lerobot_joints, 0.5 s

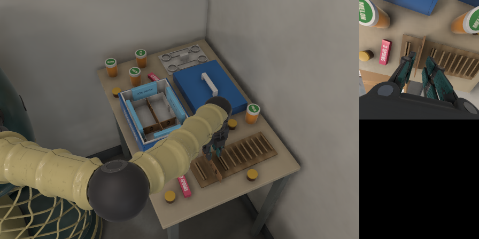R joints 133 54 29 104 -70 -63 -51, 713 -434 119, 0 0 -100, 99 -13 0, 27. Torso joints 596. Base. Camera 278 -939 1161, 31 52 -79, 86 -51 0
{"j1.pos": 133.2, "j2.pos": 53.9, "j3.pos": 28.8, "j4.pos": 103.7, "j5.pos": -70.3, "j6.pos": -62.6, "j7.pos": -50.6, "grip.pos": 24, "t1.pos": 596.3, "forward.pos": 0.0, "left.pos": 0.0, "turn_left.pos": 0.0}

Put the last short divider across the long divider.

{"j1.pos": 131.4, "j2.pos": 54.1, "j3.pos": 28.5, "j4.pos": 103.2, "j5.pos": -71.5, "j6.pos": -60.8, "j7.pos": -53.0, "grip.pos": 24, "t1.pos": 597.0, "forward.pos": 0.0, "left.pos": 0.0, "turn_left.pos": 0.0}
